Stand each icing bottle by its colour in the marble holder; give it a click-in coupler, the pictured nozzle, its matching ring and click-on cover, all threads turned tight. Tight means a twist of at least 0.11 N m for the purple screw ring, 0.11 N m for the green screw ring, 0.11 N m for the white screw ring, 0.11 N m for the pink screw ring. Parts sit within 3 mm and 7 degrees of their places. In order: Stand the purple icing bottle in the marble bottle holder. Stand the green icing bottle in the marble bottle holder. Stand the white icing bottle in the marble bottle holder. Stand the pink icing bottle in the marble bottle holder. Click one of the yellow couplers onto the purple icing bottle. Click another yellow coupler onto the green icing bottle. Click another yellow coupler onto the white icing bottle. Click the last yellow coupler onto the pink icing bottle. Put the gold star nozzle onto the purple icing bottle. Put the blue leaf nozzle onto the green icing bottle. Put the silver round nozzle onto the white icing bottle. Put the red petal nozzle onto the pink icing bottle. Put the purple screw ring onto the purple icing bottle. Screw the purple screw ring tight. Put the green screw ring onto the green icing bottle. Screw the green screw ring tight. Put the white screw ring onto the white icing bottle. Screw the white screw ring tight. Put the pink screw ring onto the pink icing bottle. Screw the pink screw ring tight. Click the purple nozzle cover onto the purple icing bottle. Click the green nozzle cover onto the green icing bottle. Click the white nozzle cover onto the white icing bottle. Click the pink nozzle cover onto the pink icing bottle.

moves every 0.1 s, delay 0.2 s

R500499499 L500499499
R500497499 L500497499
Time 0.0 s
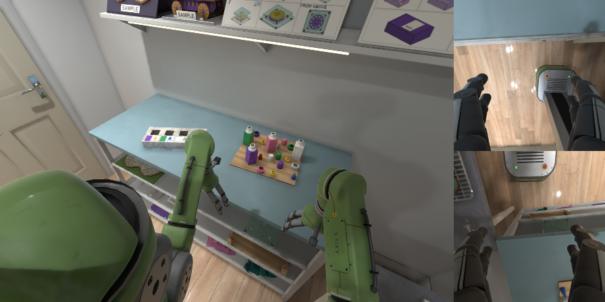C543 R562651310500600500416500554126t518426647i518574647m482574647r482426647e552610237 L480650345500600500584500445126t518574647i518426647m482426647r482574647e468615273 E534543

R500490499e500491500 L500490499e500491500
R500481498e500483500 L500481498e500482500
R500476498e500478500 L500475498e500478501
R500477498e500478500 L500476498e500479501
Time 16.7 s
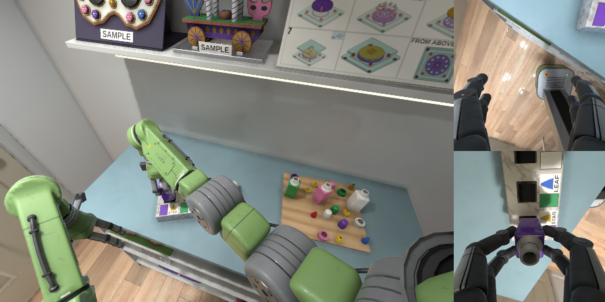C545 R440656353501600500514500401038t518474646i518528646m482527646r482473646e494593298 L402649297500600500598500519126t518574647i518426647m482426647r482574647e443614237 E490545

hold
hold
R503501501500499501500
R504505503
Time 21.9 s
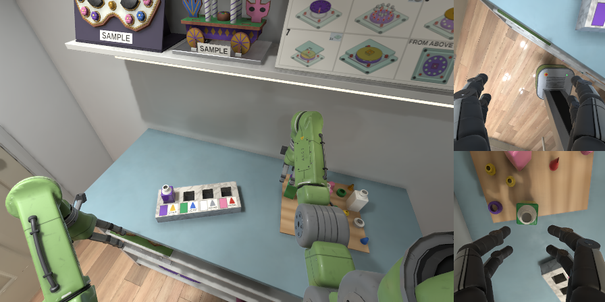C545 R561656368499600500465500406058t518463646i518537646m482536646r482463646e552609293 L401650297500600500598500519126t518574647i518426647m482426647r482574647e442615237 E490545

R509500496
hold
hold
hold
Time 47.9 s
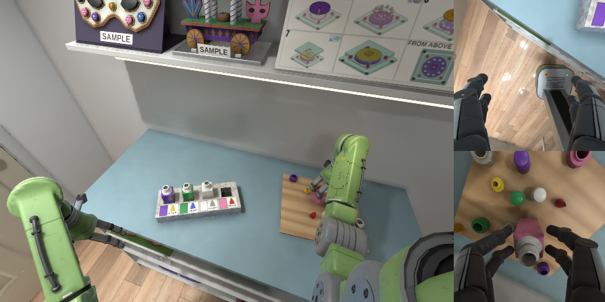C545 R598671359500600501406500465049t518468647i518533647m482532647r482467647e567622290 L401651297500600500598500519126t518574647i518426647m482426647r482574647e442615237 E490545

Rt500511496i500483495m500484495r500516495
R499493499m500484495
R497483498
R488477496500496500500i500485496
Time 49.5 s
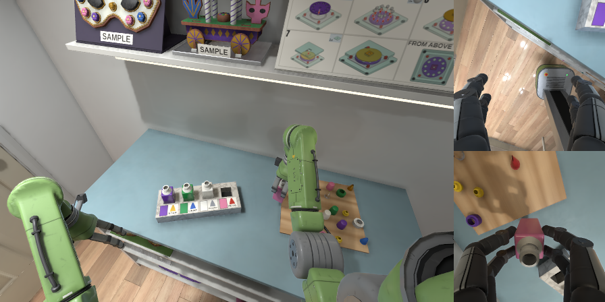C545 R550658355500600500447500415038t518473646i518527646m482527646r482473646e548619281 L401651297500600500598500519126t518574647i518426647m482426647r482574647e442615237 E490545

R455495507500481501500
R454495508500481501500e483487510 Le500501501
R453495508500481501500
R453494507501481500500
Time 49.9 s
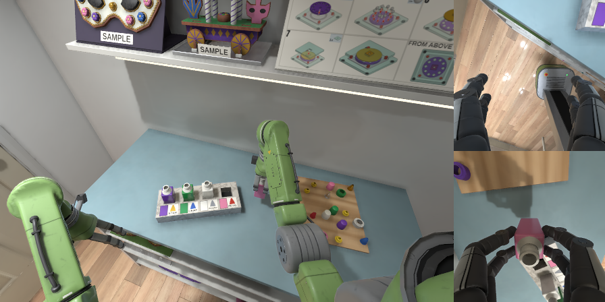C545 R530657358501600500473500404038t518473646i518527646m482527646r482473646e542617285 L401651297500600500598500519126t518574647i518426647m482426647r482574647e442615237 E490545

R453495506501482500500
R456496506501484501500
R462500504500486501500
R471504502500489501500
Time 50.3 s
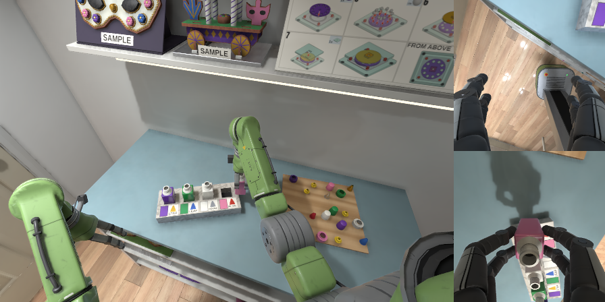C545 R510656361501600500500500400038t518473646i518527646m482527646r482473646e533613289 L401652297500600500598500519126t518574647i518426647m482426647r482574647e442616237 E490545

R480506500500493501500
R490505499501496501500
R497502499
hold
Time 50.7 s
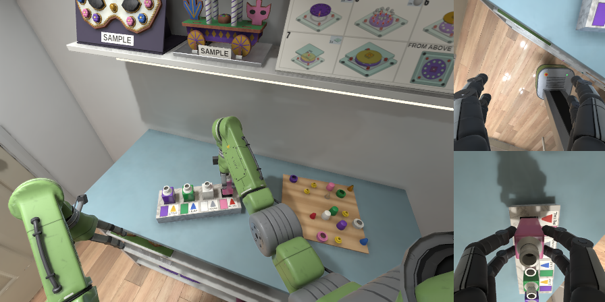C545 R498659362500600499515499401038t518473646i518527646m482527646r482473646e527612293 L401652297500600500598500519126t518574647i518426647m482426647r482574647e442616237 E490545

hold
hold
hold
hold
R502499499
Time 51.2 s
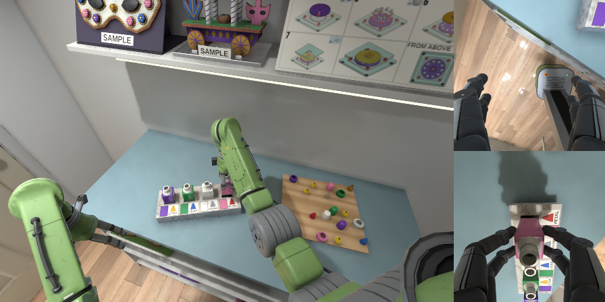C545 R498659363500600500515500401038t518473646i518527646m482527646r482473646e527613292 L401652297500600500598500519126t518574647i518426647m482426647r482574647e442616237 E490545

hold
hold
hold
R502501498
R503505499499499500500
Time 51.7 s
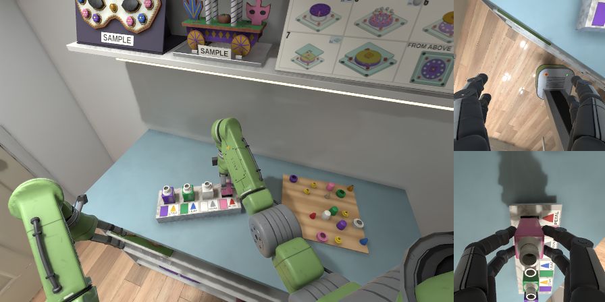C545 R498659363500600500515500401038t518473646i518527646m482527646r482473646e527613292 L401652297500600500598500519126t518574647i518426647m482426647r482574647e442616237 E490545

R502513499
R501518499
R501517499
R501513499
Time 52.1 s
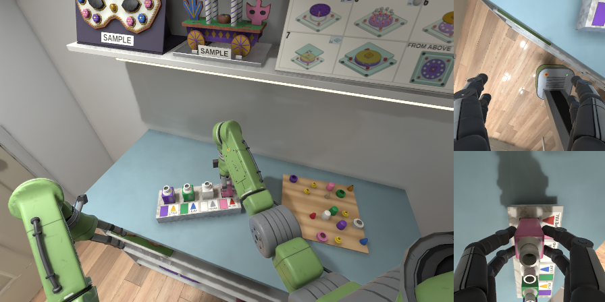C545 R499663362500600499516499401038t518473646i518527646m482527646r482473646e527614293 L401652297500600500598500519126t518574647i518426647m482426647r482574647e442616237 E490545

R501511499
R501509499
R501505499
hold
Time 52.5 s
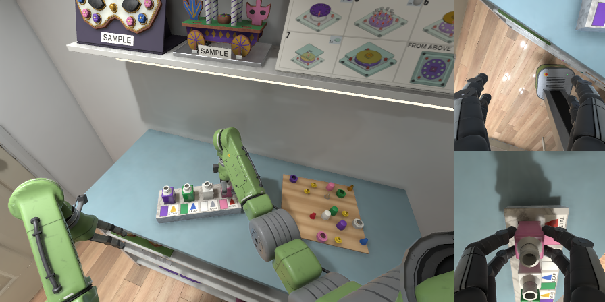C545 R499669362500600499516499401038t518473646i518527646m482527646r482473646e528617292 L401652297500600500598500519126t518574647i518426647m482426647r482574647e442616237 E490545

hold
Rt500507498i500489497m500489497r500511497
Rt500503499i500496499m500496499r500504499
Rt500499500i500501500m500501500r500499500
R501500499t500499500i500501500m500501500r500499500
Rt500498500i500502500m500502500r500498500
Rt500498500i500502500m500502500r500498500
Rt500494500i500505500m500505500r500494500
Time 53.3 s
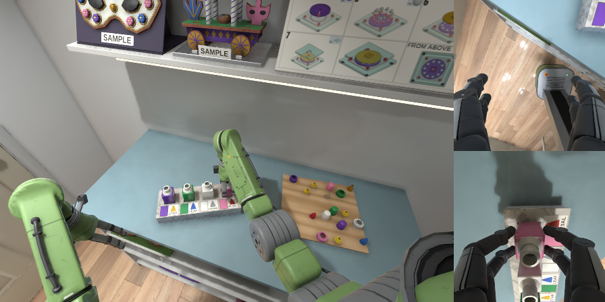C545 R499671363500600499516499401043t518471646i518530646m482529646r482471646e528618292 L401652297500600500598500519126t518574647i518426647m482426647r482574647e442616237 E490545

Rt500493500i500507500m500507500r500493500
hold
hold
R500498498
R500491499
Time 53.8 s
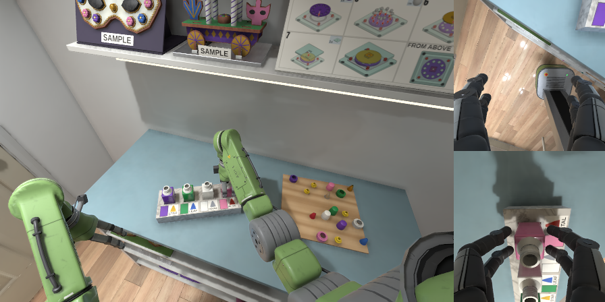C545 R499671363500600499516499401055t518465646i518535646m482535646r482465646e528618292 L401652297500600500598500519126t518574647i518426647m482426647r482574647e442616237 E490545

R501484499
R501483499
R501486499m500501501
R501491499
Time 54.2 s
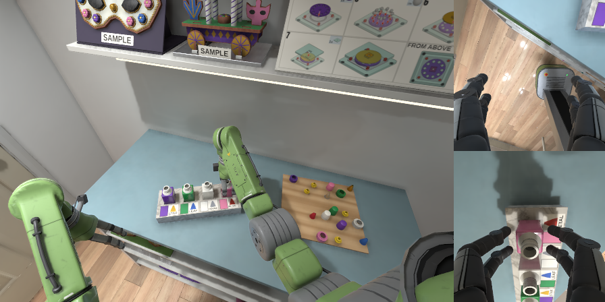C545 R499666363500600500516500401057t518464646i518537646m482536646r482464646e527617292 L401652297500600500598500519126t518574647i518426647m482426647r482574647e442616237 E490545

hold
hold
hold
R500489499t500505501i500495501m500494500r500505501
R502478499501501500500t500511501i500489501m500489500r500511501
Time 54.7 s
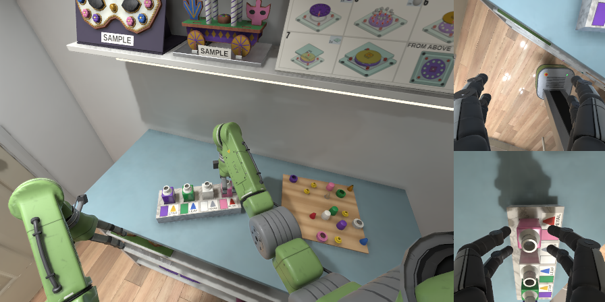C545 R499664362500600499516499401057t518464646i518537646m482537647r482464646e527615292 L401652297500600500598500519126t518574647i518426647m482426647r482574647e442616237 E490545

R508470498501504500500t500512500i500488500m500488499r500512500
R516470496500508500500t500504500i500495500m500495500r500504500
R525480495500513500500t500505498i500493498m500492498r500507498
R532493494500517500500t500503500i500498500m500498500r500502500
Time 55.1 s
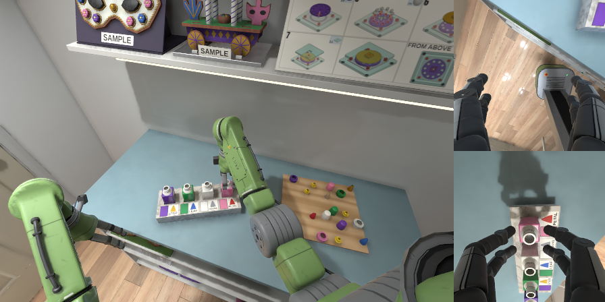C545 R500656362500600500514500401040t518473647i518529647m482529647r482472647e528612292 L401652297500600500598500519126t518574647i518426647m482426647r482574647e442616237 E490545

R535502494499518499500t500502500i500498500r500502500
R535505495499519499500t500505499i500492498m500493498r500507498
R534506495500519500500t500501500i500499500m500499500r500501500
R533505494500519500500t500505499i500494499m500493499r500507499
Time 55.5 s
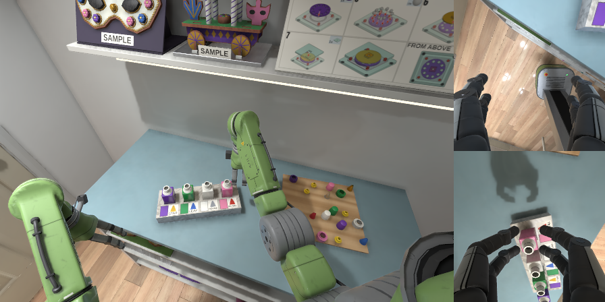C545 R512651361500600500491500400031t518477646i518524646m482524646r482476646e533611290 L401652297500600500598500519126t518574647i518426647m482426647r482574647e442616237 E490545

R532505494500519500500t500499501i500502501m500501501r500499501
R532505494500519500500m500501501r500499501
R532505494499519499500
R531505495499519499500
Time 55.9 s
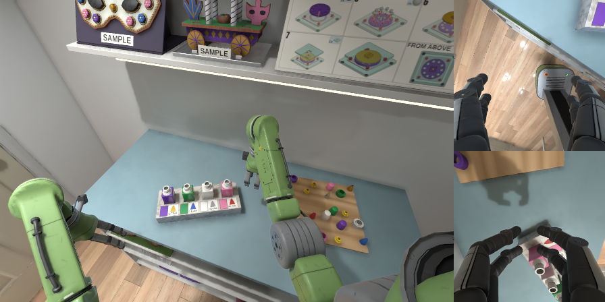C545 R526654359500600501463500407023t518481646i518520646m482519646r482481646e539615286 L401652297500600500598500519126t518574647i518426647m482426647r482574647e442616237 E490545

R531505495500519500500t500499500
R531505495500520500500
R530505495500520500500
R530505494500519499500
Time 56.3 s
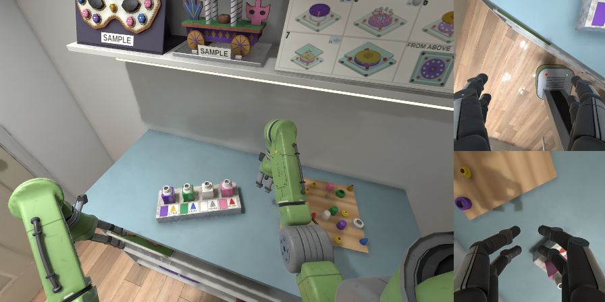C545 R540656357500600500438500421027t518479647i518522646m482522646r482478647e544618284 L401652297500600500598500519126t518574647i518426647m482426647r482574647e442616237 E490545

R530504494500518499500
R530505494500519500500
R530505495500519500500
R529504495500519499500
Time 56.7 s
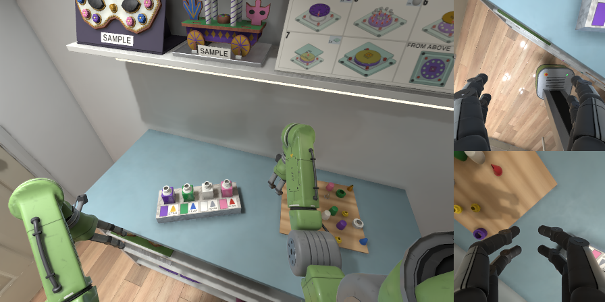C545 R553659355500600500418500442028t518478647i518522646m482522646r482478647e549620282 L401652297500600500598500519126t518574647i518426647m482426647r482574647e442616237 E490545

R529504495500519499500
R530505494500519500500
R530504495500519500500
R530504495500519500500
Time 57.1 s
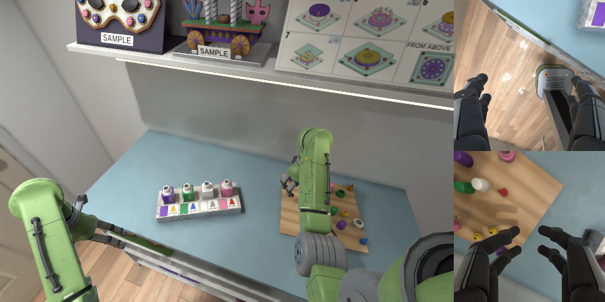C545 R566661354500600500405500468028t518478647i518522646m482522647r482478647e553623282 L401652297500600500598500519126t518574647i518426647m482426647r482574647e442616237 E490545

R530505494500519500500
R530505495500519499500
R530504495500519499500
R530504494500519499500
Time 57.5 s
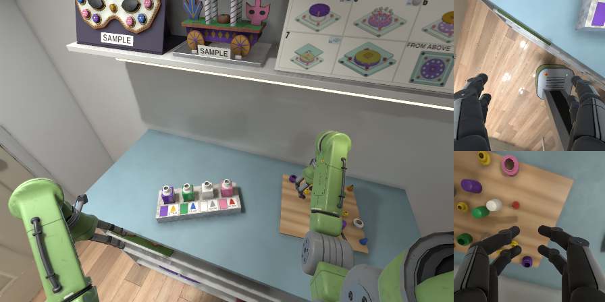C545 R579663352499600500400499497028t518478647i518522646m482522647r482478647e558625282 L401652297500600500598500519126t518574647i518426647m482426647r482574647e442616237 E490545

R530505494500519500500
R531505494500519500500
R532504494500519499500
R532504494500519499500
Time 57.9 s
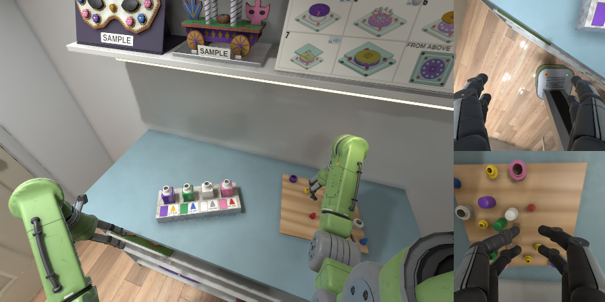C545 R592666350500600499403500525028t518478647i518522646m482522647r482478647e563626283 L401652297500600500598500519126t518574647i518426647m482426647r482574647e442616237 E490545

R532505494500519500500
R533505494501519500500
R533505494501519499500
R532506494500518499500
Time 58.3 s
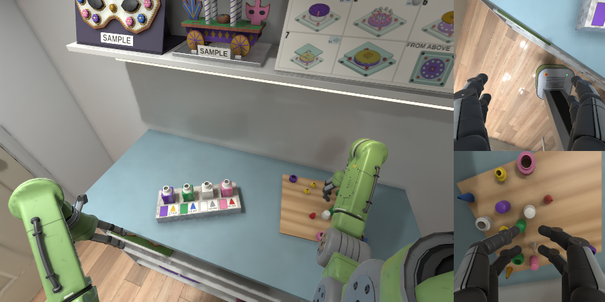C545 R606668348499600499414500552028t518478647i518522646m482522647r482478647e569627285 L401652297500600500598500519126t518574647i518426647m482426647r482574647e442616237 E490545

R527509495500515499500
R522513496500512499500
R514515497500508500500
R507513498501504500500
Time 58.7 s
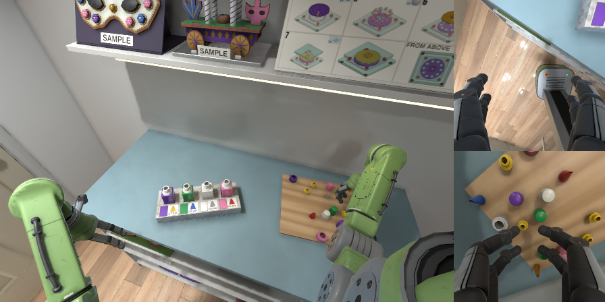C545 R619671347500600499431500572028t518478647i518522646m482522647r482478647e576627286 L401651297500600500598500519126t518574647i518426647m482426647r482574647e441616237 E490545

R502508498
hold
hold
hold
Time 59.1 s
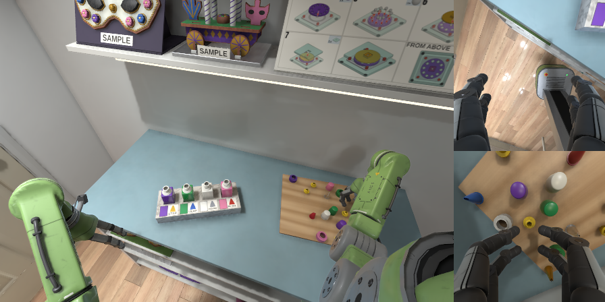C545 R624677346499600500437500577028t518478647i518522646m482522647r482478647e578628286 L401651297500600500598500519126t518574647i518426647m482426647r482574647e441616237 E490545

hold
hold
R499499499
R498498499
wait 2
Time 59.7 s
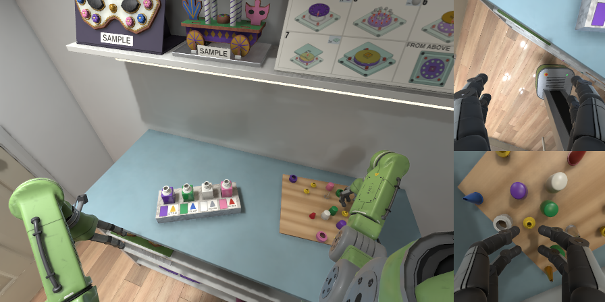C545 R623677346500600500436500577028t518478647i518522646m482522647r482478647e578628286 L401652297500600500598500519126t518574647i518426647m482426647r482574647e441616237 E490545

hold
R499508498
R499517498500500499500
R500518498
R500514499
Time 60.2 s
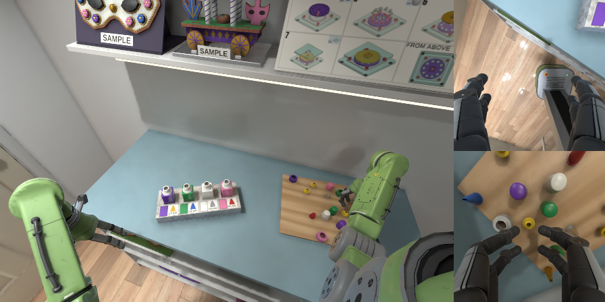C545 R623678346500600500436500577028t518478647i518522646m482522647r482478647e577628286 L401652297500600500598500519126t518574647i518426647m482426647r482574647e441616237 E490545

R499508499
hold
hold
hold
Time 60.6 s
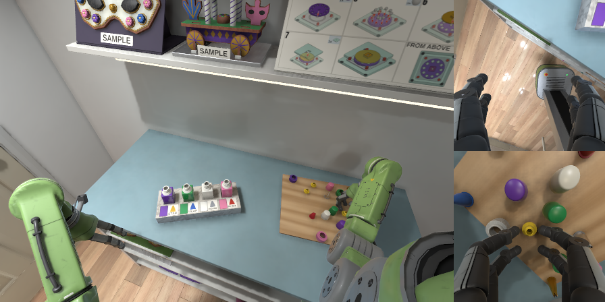C545 R623685346500600499436501577028t518478647i518522646m482522647r482478647e577630285 L401652297500600500598500519126t518574647i518426647m482426647r482574647e441616237 E490545

Rt500505500i500496500m500495500r500505500
hold
Rt500505500i500496500m500495500r500505500
Rt500505500i500496500m500495500r500505500
Rt500505500i500496500m500495500r500505500
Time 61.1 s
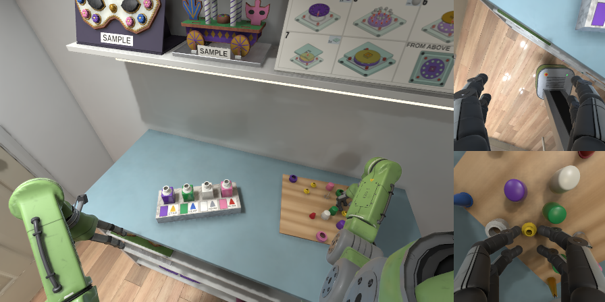C545 R623685346500600500436501577022t518481647i518520646m482519647r482481647e577630285 L401652297500600500598500519126t518574647i518426647m482426647r482574647e441616237 E490545

Rt500505500i500496500m500495500r500505500
Rt500501500i500500501m500498500r500502500
Rt500504498i500495498m500495498r500505498
Rt500507497i500489496m500491496r500509496
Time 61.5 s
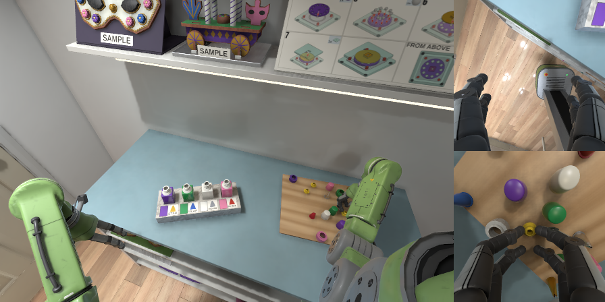C545 R623685346500600500436500577014t518486647i518516646m482513647r482487647e577630285 L401652297500600500598500519126t518574647i518426647m482426647r482574647e441616237 E490545

Rt500509496i500486494m500488494r500512494
R500494499i500488495m500491496r500509496
R500484499i500487495
R498472499t500509497
